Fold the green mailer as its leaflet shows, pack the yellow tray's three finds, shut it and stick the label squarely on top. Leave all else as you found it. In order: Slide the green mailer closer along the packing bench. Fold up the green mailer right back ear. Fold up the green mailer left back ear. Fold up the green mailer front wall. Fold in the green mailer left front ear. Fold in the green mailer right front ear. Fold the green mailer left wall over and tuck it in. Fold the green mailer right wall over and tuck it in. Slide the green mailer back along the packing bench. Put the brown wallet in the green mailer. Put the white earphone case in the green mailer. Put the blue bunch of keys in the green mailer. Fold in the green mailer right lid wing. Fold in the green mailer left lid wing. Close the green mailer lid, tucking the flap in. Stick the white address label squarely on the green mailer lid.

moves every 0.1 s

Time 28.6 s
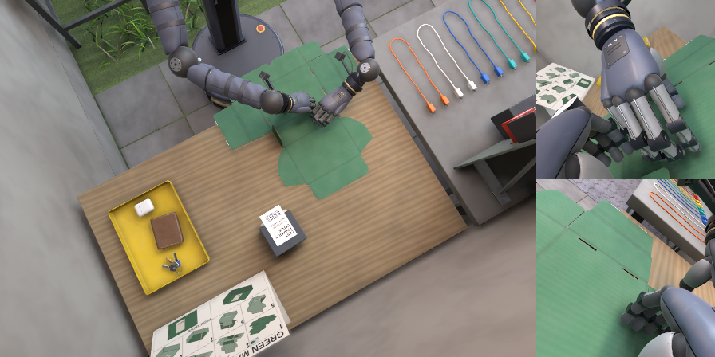C581 R524789361501600500591499541066t518505624i521585625m504586625r488588621l472589609e432743380 L544785353472593476571537559035t515477624i521428625m504428625r488427622l472425609e559745451

Rt497504500 L500507497
Ri499500500
Rm500500501 Lt499501500
Rt497503500i500501500 Lt499502500
L501506497
Rt497503501 L504495499
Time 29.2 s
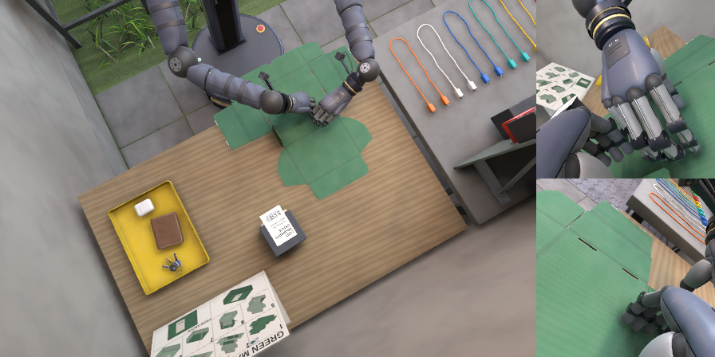C581 R524789361502600500591499541066t518505624i521586625m504586625r488588621l472589609e432743380 L544785353472593476572537559035t516478624i521428625m504428625r488427622l472425609e559744451

L508481501t499502501
L517468506
L524465510500499501500t499501500
L525470510499498502500t500500499e520491515
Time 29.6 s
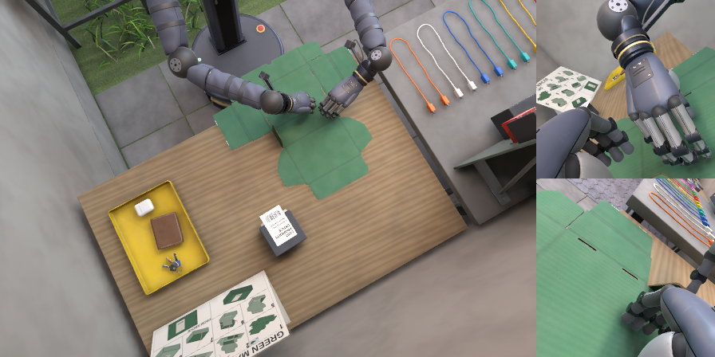C581 R524789361501600500591499541066t518505624i521586625m504586625r488588621l472589609e432743380 L551771357471593475571538560037t514480625i521428625m504428625r488427622l472425609e564742455

L520478508498497503500t500499499
Rm500501500 L512489504
hold
L501502497
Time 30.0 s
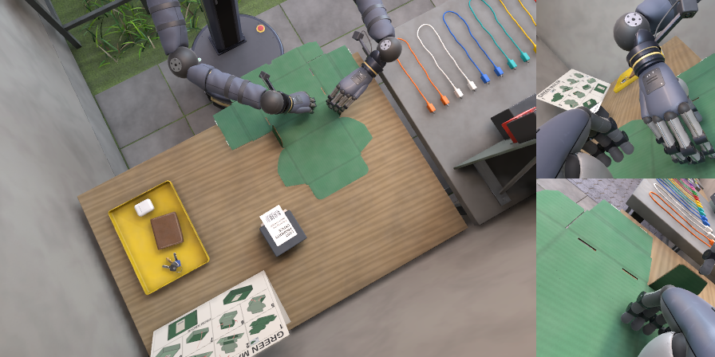C581 R524789361501600500591499541066t518505624i521586625m504586625r488588621l472589609e432743380 L555766359470591473568540561036t515479624i521428625m504428625r488427622l472425609e569741459

hold
hold
hold
L501503496
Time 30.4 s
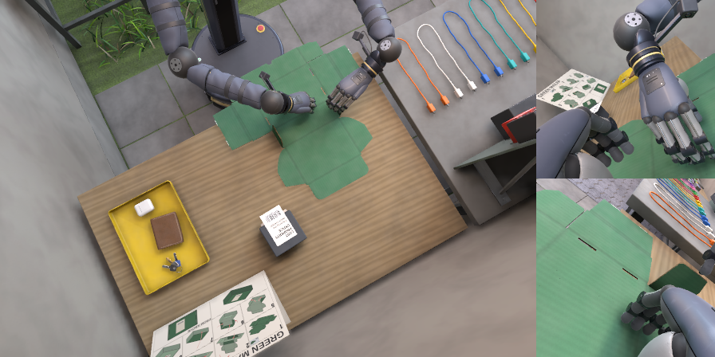C581 R524789361501600500591499541066t518505624i521586625m504586625r488588621l472589609e432743380 L555766359470592473568540561036t515479624i521428625m504428625r488427622l472425609e569741459

L501504495
L502504495
hold
hold
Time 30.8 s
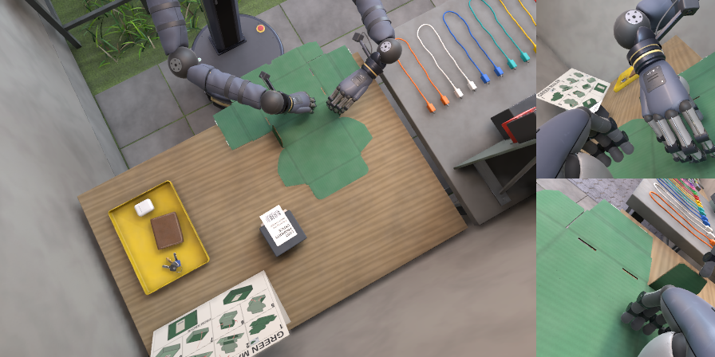C581 R524789361501600500591499541066t518505624i521586625m504586625r488588621l472589609e432743380 L555767358470592473568540561036t515479624i521428625m504428625r488427622l472425609e568740458

L499502499500499500500
L493501510500494500500
L486500523500489500500
L481499531500486501500
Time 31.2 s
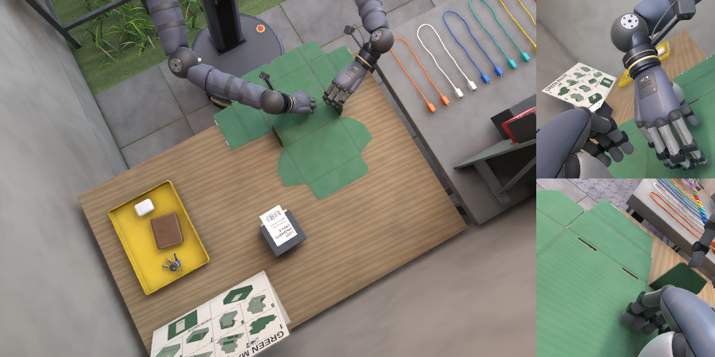C581 R524789361501600500591499541066t518505624i521586625m504586625r488588621l472589609e432743380 L551766365473592470562540568036t515479624i521428625m504428625r488427622l472425609e571746467

L476498536500484501500
L471499540500482501500
L464504542498482502500
L460508541497483502500
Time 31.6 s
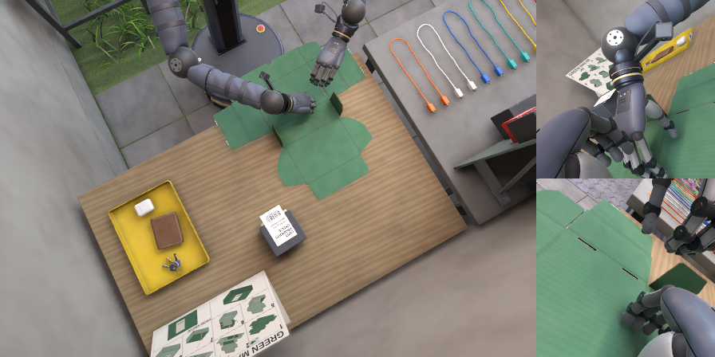C581 R524789361501600500591499541066t518505624i521586625m504586625r488588621l472589609e432743380 L538766383481590462541543580036t515479624i521428625m504428625r488427622l472425609e575752491

L457511539496484502500e479526546
L457512537495484502500e463536543
L457513536495484503500e447540544
L458514536495483502500e433539546
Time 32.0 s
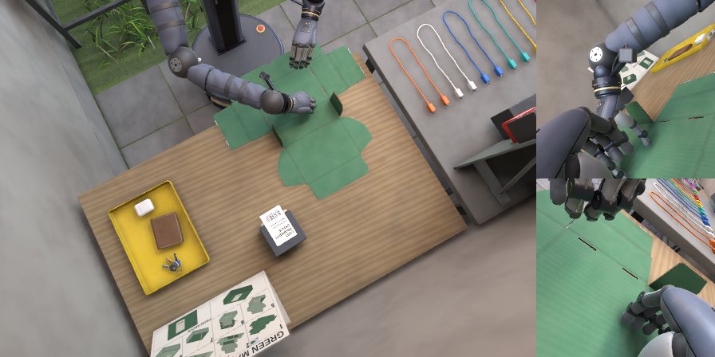C581 R524789361501600500591499541066t518505624i521586625m504586625r488588621l472589609e432743380 L520770399488587451520550584036t515479624i521428625m504428625r488427622l472425609e560766511

L458519533496482501500e415535548
L459526528496480501500
L467537518497482501500
L477547508498486500500
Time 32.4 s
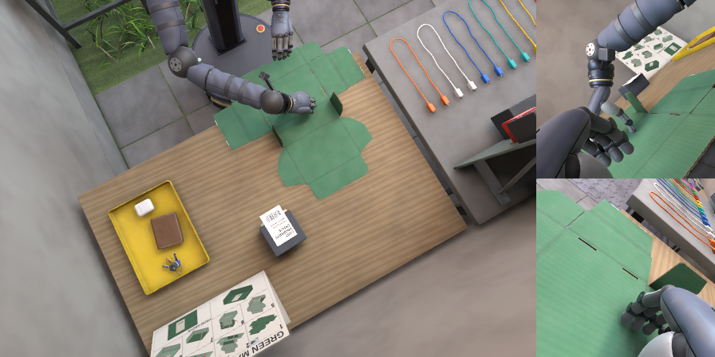C581 R524789361501600500591499541066t518505624i521586625m504587625r488588621l472589609e432743380 L504782410501583444497556583036t515479624i521428625m504428625r488427622l472425609e521776531

L491542494499492499500
Rt497502500 L504528483
L509514483
L506506491
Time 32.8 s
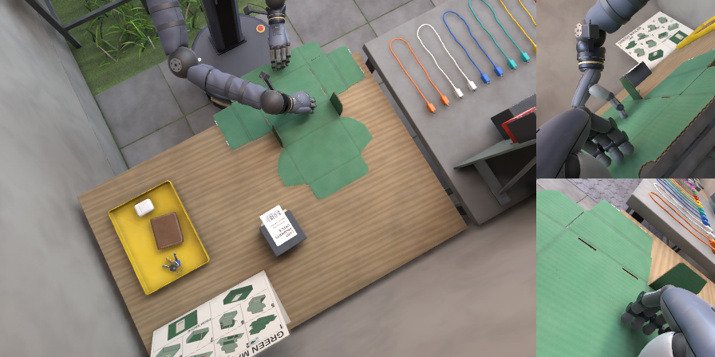C581 R524789361501600500591499541066t518505624i521586625m504586625r488588621l472589609e432743380 L505792406504583444493556582036t515479624i521428625m504428625r488427622l472425609e510776532

hold
L501501498
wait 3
L501500498
hold
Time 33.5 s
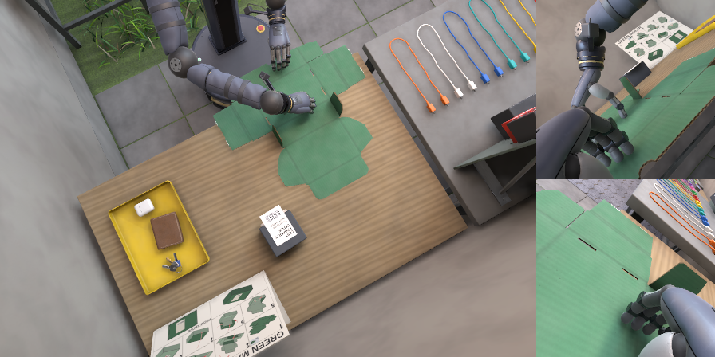C581 R524789361501600500591499541066t518505624i521586625m504586625r488588621l472589609e432743380 L505792406504583444493556582036t515479624i521428625m504428625r488427622l472425609e510777531

hold
hold
R496518500 L502490495501499500500e504502494
R496519501 L504478493502497500500e511505487
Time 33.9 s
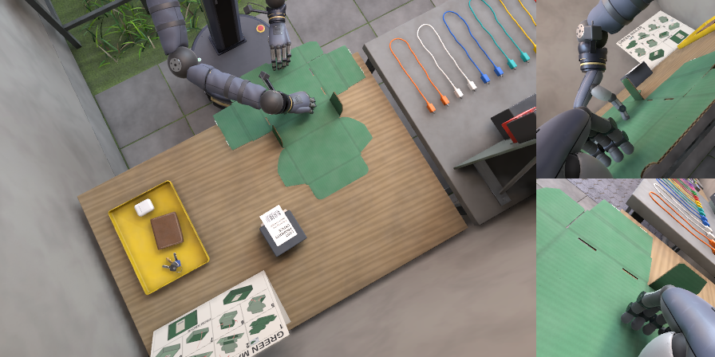C581 R524789361501600500591499541066t518505624i521586625m504586625r488588621l472589609e432743380 L505789405505583445492556583038t515481624i521428625m504428625r488427622l472425609e511777531

R495520501 L505473490504494501500e507507478
R495520502 L507474488506490501500t500497500e499509470
R494521503 L509474485508488501500t499495500e498510460
R494522503 L512476481508487502500t499493500e503509451
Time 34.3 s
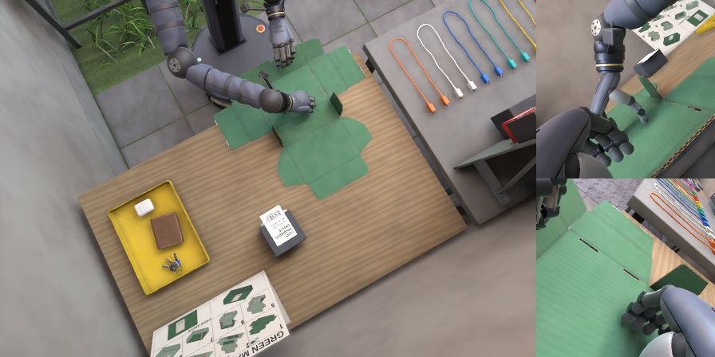C581 R524789362502600499591499541067t515505624i521586625m504587625r488588621l472589609e431744380 L508779401511588453480548585042t515484625i521428625m504428625r488427622l472425609e512780519

R494523503 L515479476509486503500t499491499e509506443
R494523503 L519483473509486503500t500490499e514502440
R494524504 L525488472508489503500t500489499e525498444
R494525504 L530494472507493502500t499489499e536494452
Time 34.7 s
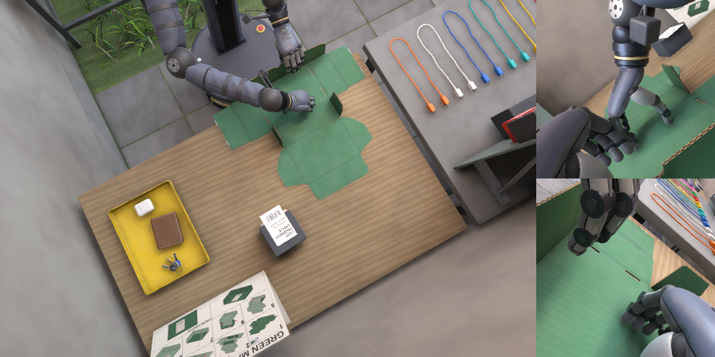C581 R523789363502600499591499541067t512505623i520587625m504587625r488588621l472589609e430744380 L515773393514592464464538585040t517483625i521428625m504428625r488427622l472425609e518781496

R494525503 L532501473505496501500t498489498e543490466
L529509475e544487480
L521516480t498492498e537489491
L513521484e527492498
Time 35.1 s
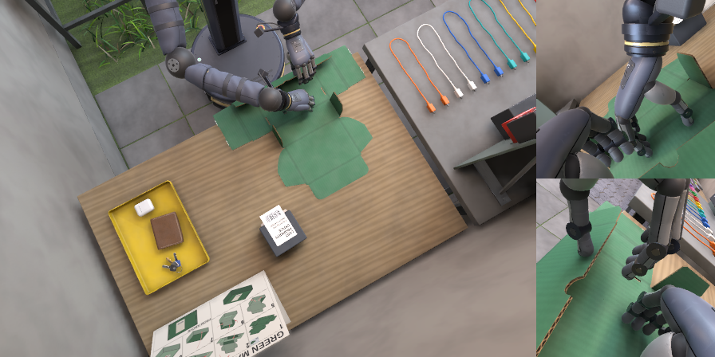C581 R523789363502600499591499541067t511505623i520587625m504587625r488588621l472589609e430744381 L525776384514594469461534585032t516475624i521428625m504428625r488427622l472425609e535777486

L508523489t497496499e514496503
L506523492t497498500e505500506
L506521494t498500501
Lt499502502
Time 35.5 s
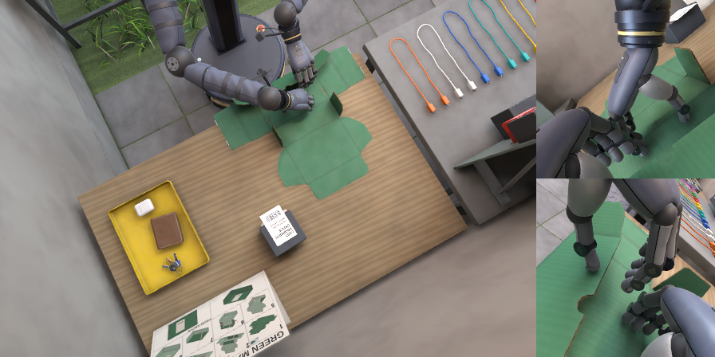C581 R523789364502600498591499541066t509505623i520587625m504587625r488588621l472589609e430744381 L526779383514594468461535585028t514471622i521428625m504428625r488427622l472425609e538776487

Lt499505502
L506516495t499507502
Lt499508502
Lt499510503
Lt499511503
Lt500512503
Lt500514502
Lt500515502
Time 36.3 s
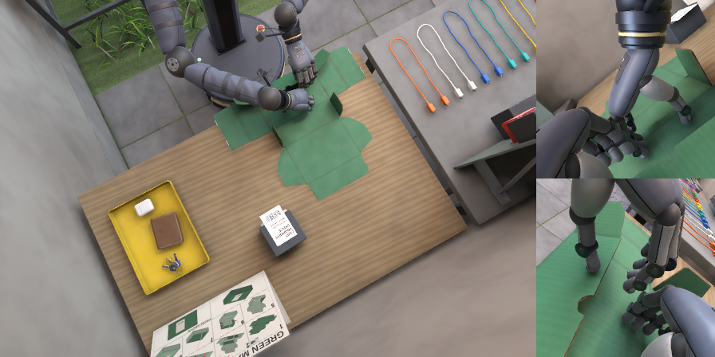C581 R523789364502600498591499541066t509505623i520587625m504587625r488588621l472589609e430744381 L526778383514594468461535585030t515473624i521428625m504428625r488427622l472425609e539776486

Lt500516502
Lt500516502
Lt500514502
hold
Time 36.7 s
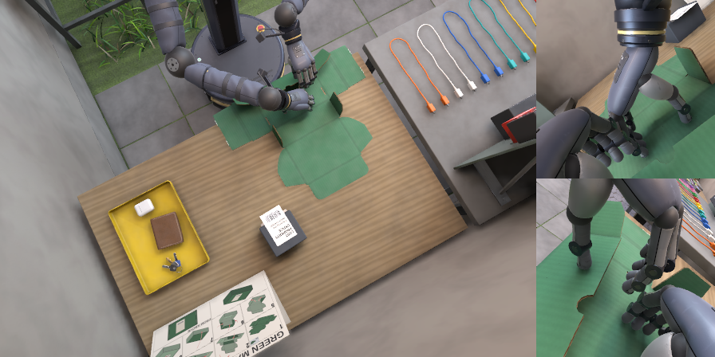C581 R523789364502600498591499541066t509505623i520587625m504587625r488588621l472589609e430744381 L526779383514594468461534585041t514484625i521428625m504428625r488427622l472425609e539776486

hold
Lt502504500
Lt502499500
Lt502495499
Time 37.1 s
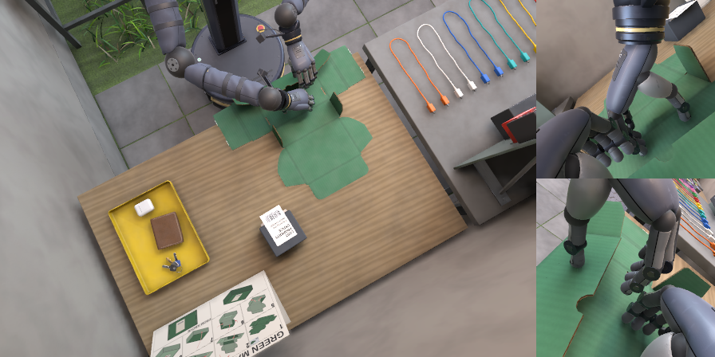C581 R523789364502600498591499541066t510505623i520587625m504586625r488588621l472589609e430744381 L526780383513594469461534585047t514490625i521428625m504428625r488427622l472425609e539776486

Lt502493499
Lt503491499
Lt503489500
Lt503488500
Lt503486500
Lt503484499
Lt504483499
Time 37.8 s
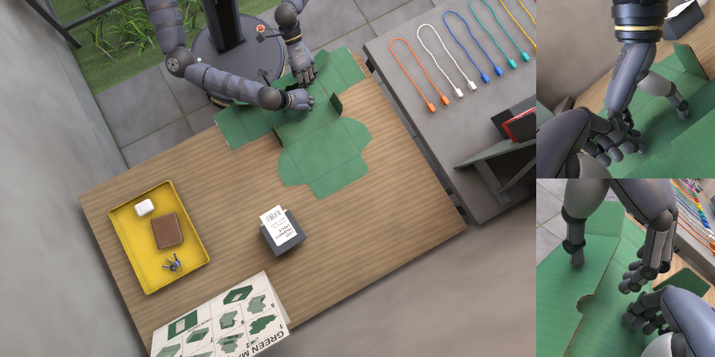C581 R523789364502600498591499541066t509505623i520587625m504587625r488588621l472589609e430744381 L526780383513594470460533586045t514487625i521428625m504428625r488427622l472425609e538776487

Lt504482498
Lt504480498
Lt504479498
Lt504478497
Lt505477497
Lt505476496
Lt505475496
Lt505474495
L506508492t505473495
L504499495t506472494
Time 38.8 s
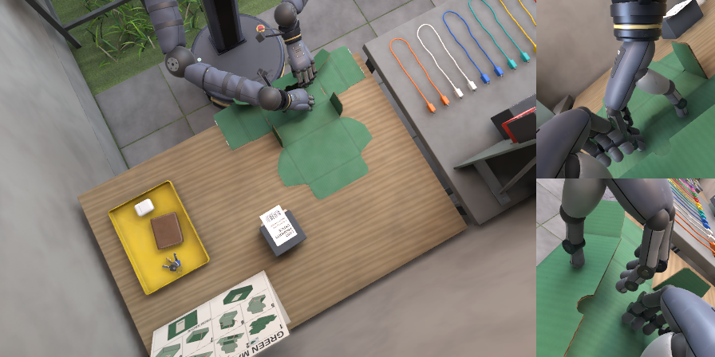C581 R523789364502600498591499541066t509505623i520587625m504586625r488588621l472589609e429744381 L526780384513595470460532586041t514484625i521428625m504428625r488427622l472425609e538776487

R496524499 L501488499t506473494
R497523497 L490483509t503481495
R498521495 L478484520498501499500t501494498
R498519494 L469493526496505498500t499502501
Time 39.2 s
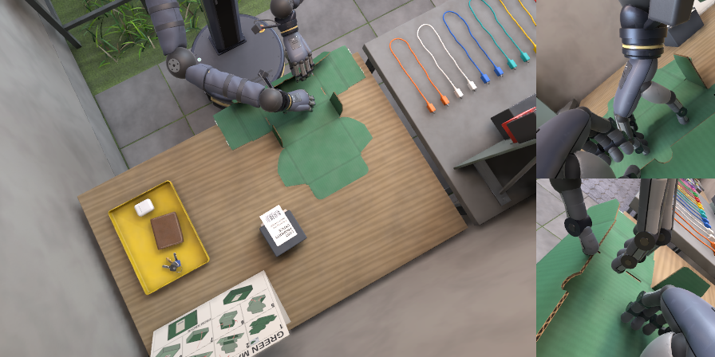C581 R524789363502600499591499542067t513504623i522587625m505586625r488588621l472589609e430744380 L521773389514594468461535585015t519458619i521428625m504428625r488427622l472425609e536777487

R499518493 L467502526494508498500t498507503
R499518494 L478506516495506499500t498511503
L492504505t497515503
Lt497514502
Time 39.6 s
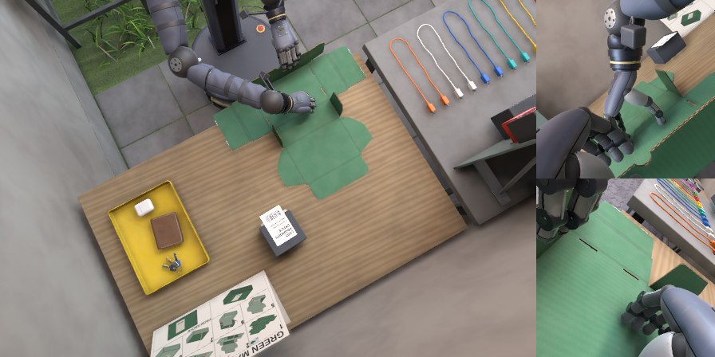C581 R524789362501600500591499541067t517504624i521587625m505586625r488588621l472589609e432743380 L512773396514591461468542585027t517469623i521428625m504428625r488427622l472425609e534779497

hold
hold
hold
L502502497
hold
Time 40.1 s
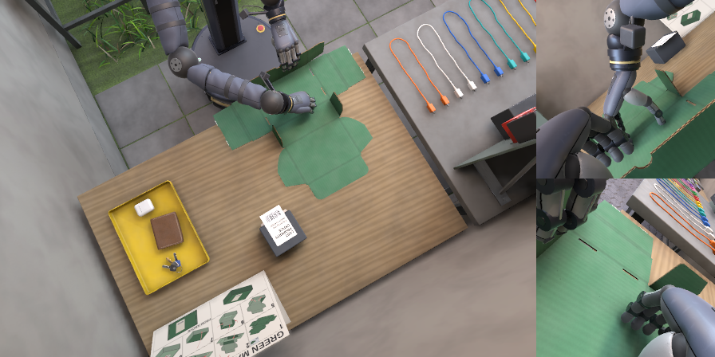C581 R524789361501600500591499541067t518504624i521587625m505586625r488588621l472589609e432743380 L512773396513591461468541585036t515478624i521428625m504428625r488427622l472425609e534779497

hold
hold
L520494508508508502500t500509500i500492500m500491500r500492500l500492500
L538485519515516503500t500505500i500496500m500495500r500496500l500496500
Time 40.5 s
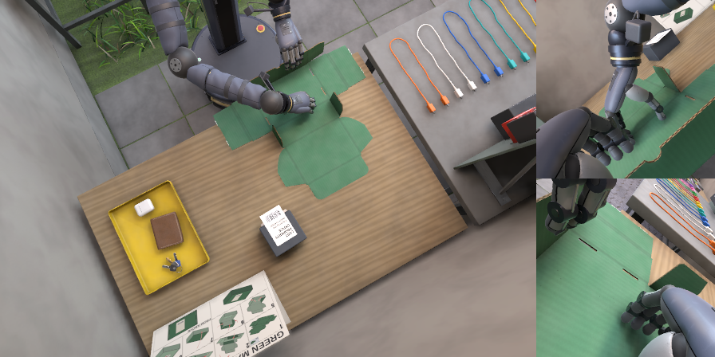C581 R524789361501600500591499541067t518505624i521587625m505587625r488588621l472589609e432743380 L517771399509594467474535590044t515483624i521423625m504423625r488423622l472420609e538778497

L545483528517521503500t500511500i500489500m500489500r500490500l500490500
L541487533517522502500t500508500r500492500l501494500
L537491537516523501500
L534495539515523500500t500502500i500499500r500498500l500499500
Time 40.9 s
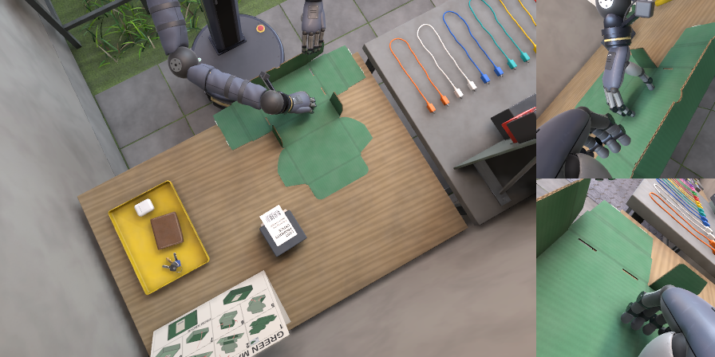C581 R524789361501600500591499541067t518504624i521586625m505586625r488588621l472589609e432743380 L533766415501599488505512599061t515491624i521415625m504415625r488414622l473414609e563765504

L532504541511519500500t500502500i500498500m500498500r500498500l499497500
L530513541507513501500l500498500e519467560
L525525538503507501500l500499500e502473567
L519536531499501501500
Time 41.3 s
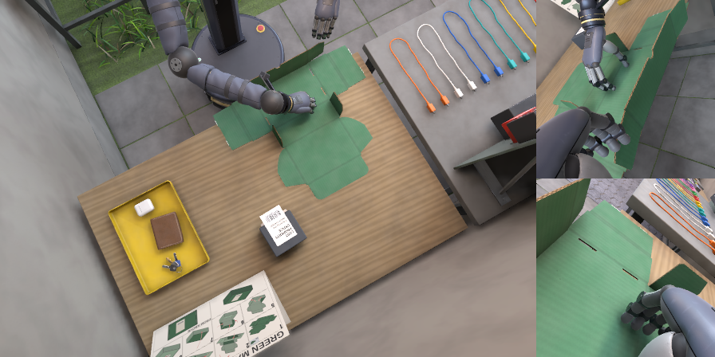C581 R524789361501600500591499541067t518504624i521586625m505586625r488588621l472589609e432743380 L544772433499600495521505598064t515493624i521413625m504414625r488413622l473411609e572750528

L511547518495497502500
L505551505493495502500
L502535499495496501500
L501514498
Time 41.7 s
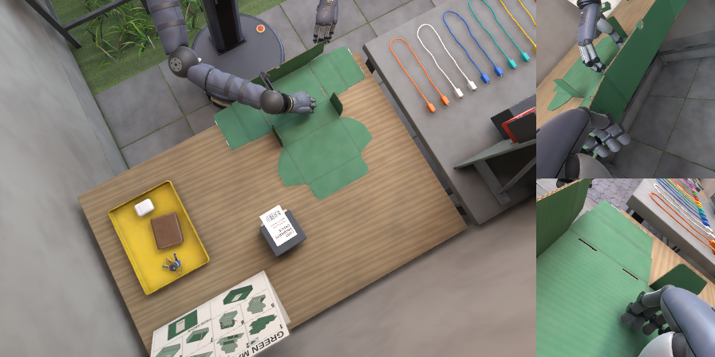C581 R524789361501600500591499541067t518504624i521586625m504586625r488588621l472589609e432743380 L546788436498599487516514598064t515493624i521413625m504413625r488413622l472411609e562750544

hold
hold
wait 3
L500500498
hold
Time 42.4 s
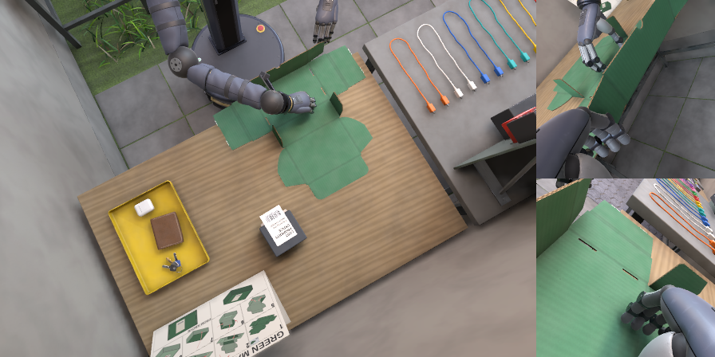C581 R524789361501600500591499541067t518504624i521586625m504586625r488588621l472589609e432743380 L546788437498599487516514598064t515493624i521413625m504413625r488413622l472411609e561750544

hold
hold
L512506480494501501500t500502500i500499500m500498500r500499500l500498499
L521509464489501503500t500504500i500497500m500496500r500497500l500497499
L520504460492494506500i500497500r500497500
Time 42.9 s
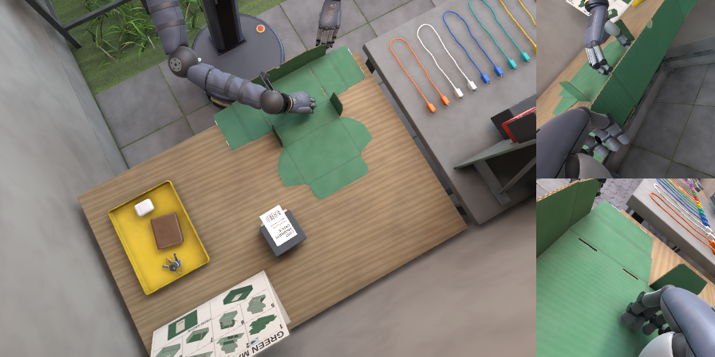C581 R524789361501600500591499541067t518504624i521586625m504586625r488588621l472589609e432743380 L550789429496598479517522596068t515494624i521412625m504412625r488411622l473411609e562752541

L513496464498487508500t500503500i500497500m500497500r500497500l500496499
L503492466500484509500i500498500m500497500
L493492466501483508500e475535465
L483493468502483504500e467537461
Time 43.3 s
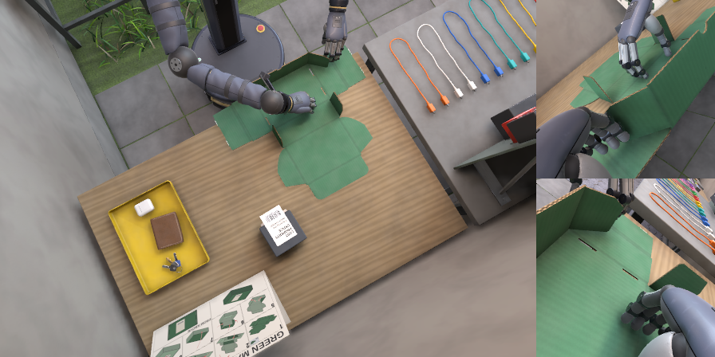C581 R524789361501600500591499541067t518504624i521586625m505586625r488588621l472589609e432743380 L551787416489596475493524597073t515497624i521409625m504409626r487409622l473409608e556764528

L476491471503483500500t500498500m500499500r500502500l499501500
L471489476504482498500t500494500i500502500m500502499
L468488480505483497500t501489500i500504500m500504499r500505500l499502500
L469487485508488497500t501484500i500508500m500506500
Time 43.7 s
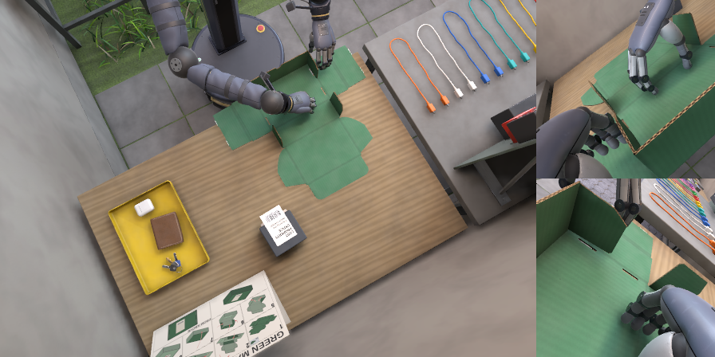C581 R524789361501600500591499541067t518504624i521586625m505586625r488588621l472589609e432743380 L539782406496598478469519593065t515491624i521413625m504410625r488411622l473413610e540777510

L473487489512493497500t501484499i500509500m500507500r500505500l500501499
L479491492513497497500t500486498i500509499m500508500l500500499
L483496494511499498500t499505500i500502500m500503500r500503500l499498499e500497468
L488500496508500500500t499509501m500503501r500504500l500503499e506495479
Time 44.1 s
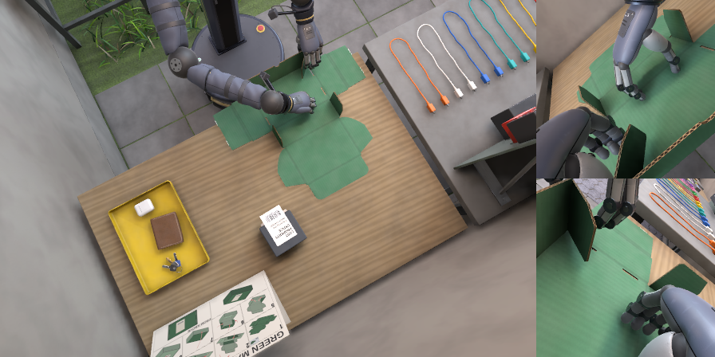C581 R524789361501600500591499541067t518504624i521586625m505586625r488588621l472589609e432743380 L530777404501600494463506593043t515478623i520422625m504419625r488416622l474418611e536778492

L492501497506501501500t500506501i501500500m500503500r500504500l499496498e507496485
L494502497504501501500t500497500i501502500m499500500r500507500l499504498e503498491
L495502496502500501500t501490499i500505500m500500499l499504499
L496503496t501485498i500507500m500501500
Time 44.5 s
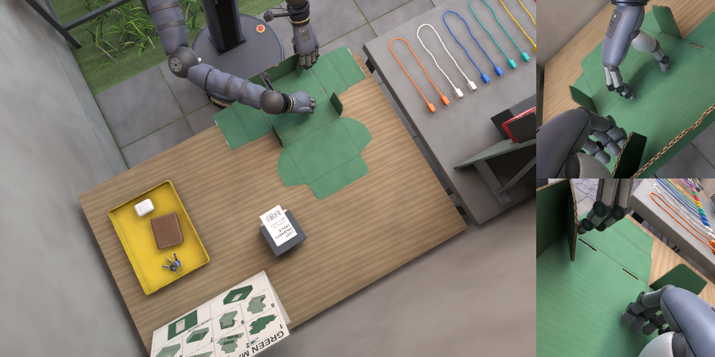C581 R524789361501600500591499541067t518504624i521586625m505586625r488588621l472589609e432743380 L526777403500600500463500593044t515480624i521423625m504420625r488423622l473421609e537777488

L498503497t501488498i500506499m500502500
L500503496t501489498i500506499m500503500
L500502495t501491498i500506499
Lt500491498i500508499m500506499r500502500l500502500
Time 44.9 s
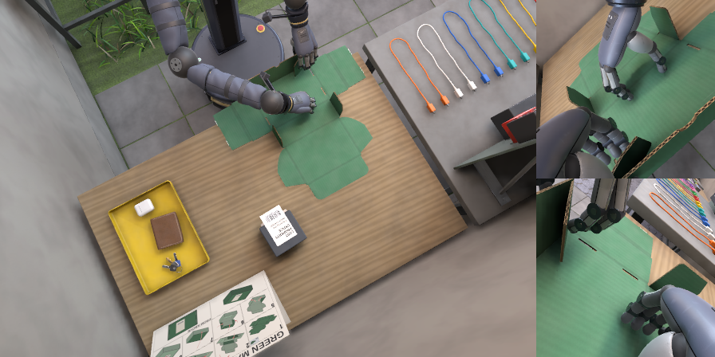C581 R524789361501600500591499541067t518504624i521586625m505586625r488588621l472589609e432743380 L525778403500600500463500593027t516468622i521429625m504423625r488424622l472422609e536777487

L501502495t500493498i500507499m500506499r500506500l500506500
L501503493t500493499i500507499m500506500r500507500l500507500e505498497
L502504491t501493499m500504500r500506500l500506500e508497496
L502504492t501493498i500505499m500504500r500504500l500504500e506498497
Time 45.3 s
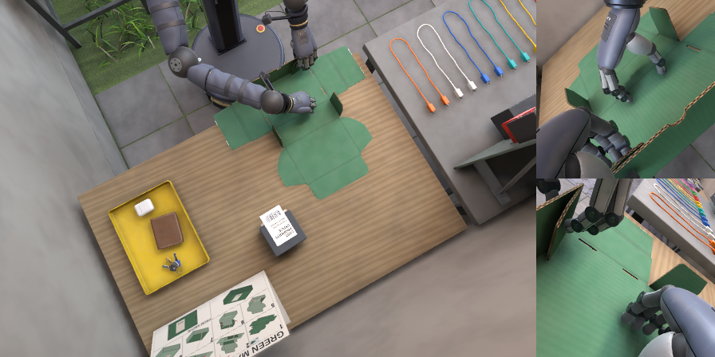C581 R524789361501600500591499541067t518504624i521586625m505586625r488588621l472589609e432743380 L525778401500600500463500593014t516462621i521437624m504430624r488431622l472430609e538776486

Lt501496499i500503500r500504500l500504500
Lt500503501i500500501m500501500
Lt500501501i500501500r500502500l500502500
Lt500499500i500502499
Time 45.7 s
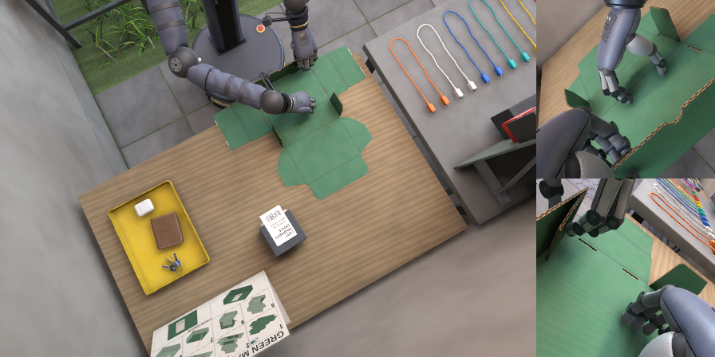C581 R524789361501600500591499541067t518504624i521586625m505586625r488588621l472589609e432743380 L525779401500600500463500593013t516463622i521437625m504432624r488435622l472433609e538776486

Lt500496499i500503499m500502500r500502500l500502500
hold
hold
L502500496t500499500i500500501r500501500l500501500
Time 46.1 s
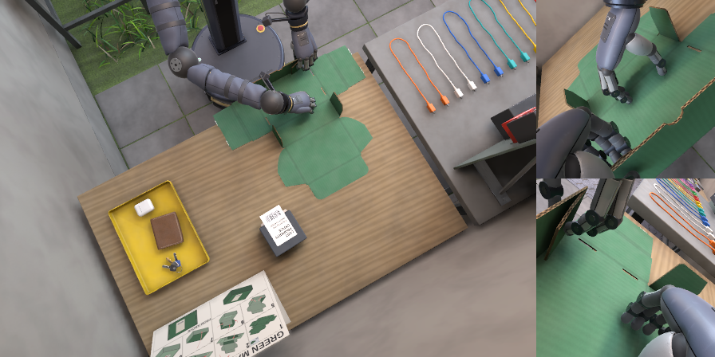C581 R524789361501600500591499541067t518504624i521586625m505586625r488588621l472589609e432743380 L525779401500600500463500593011t516462622i521438624m504434624r488437622l472435609e538776486

L502498495
L502491494t500499500i500501500
L503483494t500499499i500501499r500499500l500499500e508493485
L503474494t500500499i500499499m500498500r500498500l500498500e515488479
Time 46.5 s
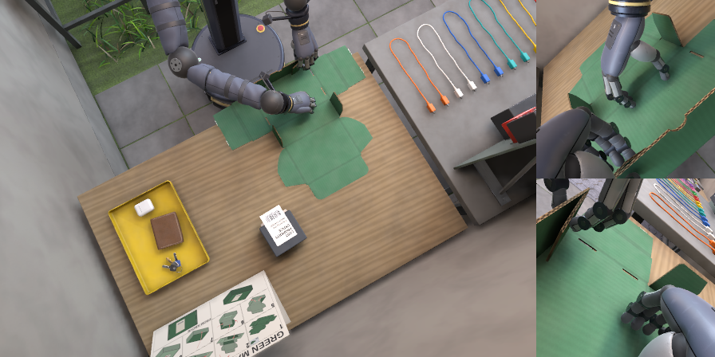C581 R524789361501600500591499541067t518504624i521586625m505586625r488588621l472589609e432743380 L526774399500600500463500593013t515464623i521438625m504434624r488438622l472436609e540775482

L503472495t500501499i500497499m500497500r500496500l500496500e521484477
L502482496t500501500i500498500m500499500r500497500e515488484
L502494497t500507502i500497501r500495500l500495500
Lt500508502i500497501m500500501
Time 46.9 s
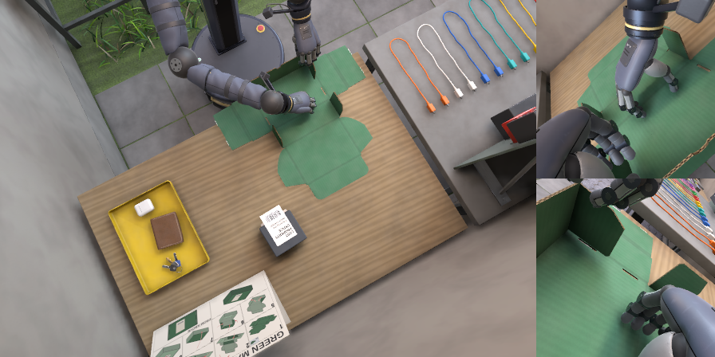C581 R524789361501600500591499541067t518504624i521586625m505586625r488588621l472589609e432743380 L526766399500600500463500593018t515466623i521435624m504432624r488433622l472431609e546770476

Lt500508502i500497501
L501502497
Lt500503500
hold
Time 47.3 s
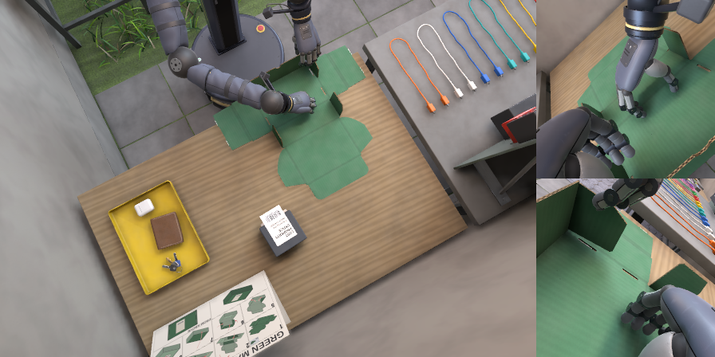C581 R524789361501600500591499541067t518504624i521586625m505586625r488588621l472589609e432743380 L526766399500600500463500593027t515474624i521432625m504432625r488431622l472429609e545770475

L502503497
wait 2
L501501497
hold
R496505498
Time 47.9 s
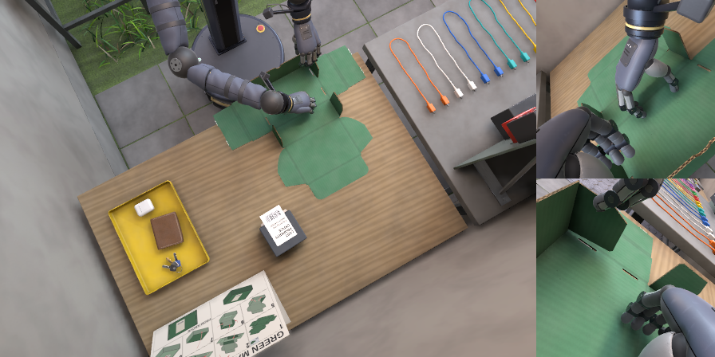C581 R524789361501600500591499541067t518505624i521586625m504587625r488588621l472589609e432743380 L526766398500600500463500593028t515475624i521432625m504432625r488431622l472429609e545770475

R496483498
R495461499501501498500
R490448502500503498500e483483487
R478456507500506499500 L499499496500507500500t500509500i500491500m500491500r500492500l500491500
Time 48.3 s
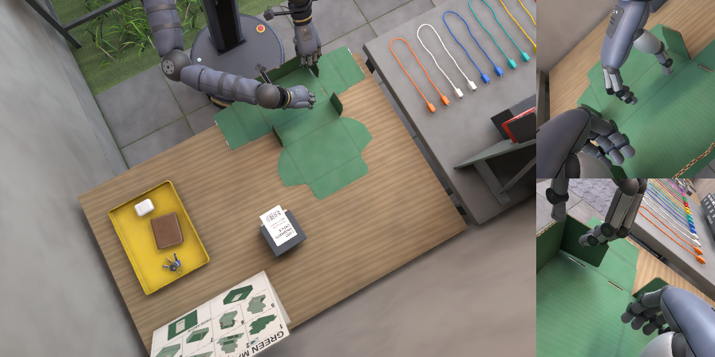C581 R521773361503600500592497538064t515507624i521586625m504587625r488588621l472589609e427739377 L526767398499600500464500593029t515475624i521432625m504431625r488430622l472428609e545770475

R465470509501510499500 L500501484500520500500t500517500i500482500m500485500r500488500l500483500
R454485509501513499500 L501502474499528500500t500517500i500484500m500485500r500484500l501487500
R448492510501515500500 L500502471499531500500t500510500m500490500
R446495512501516500500 L500501472499532501500i500497500l500497500
